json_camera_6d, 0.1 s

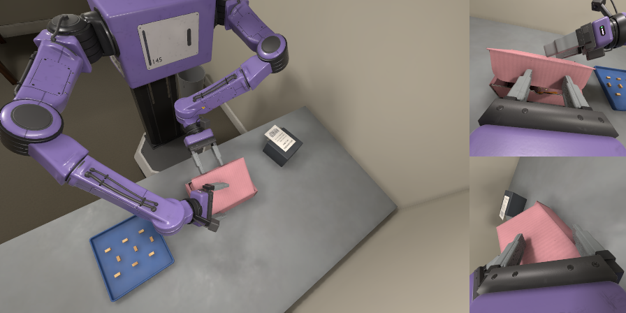R -41 146 699, 60 -3 80, -9 99 11, 94. L -82 35 731, 40 92 1, -85 37 -37, 61. Base. Camera 777, 16 -47 -87
{"right": {"position": [-0.041, 0.146, 0.699], "rotation": [0.792, 0.136, -0.595, -0.089, 0.990, 0.107], "gripper": 0.094}, "left": {"position": [-0.082, 0.035, 0.731], "rotation": [0.341, -0.139, -0.930, -0.852, 0.372, -0.368], "gripper": 0.061}, "base": [0.000, 0.000, 0.000]}

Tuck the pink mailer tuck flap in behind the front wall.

{"right": {"position": [-0.040, 0.146, 0.701], "rotation": [0.791, 0.148, -0.594, -0.100, 0.989, 0.112], "gripper": 0.094}, "left": {"position": [-0.079, 0.042, 0.730], "rotation": [0.354, -0.099, -0.930, -0.855, 0.370, -0.365], "gripper": 0.061}, "base": [0.000, 0.000, 0.000]}
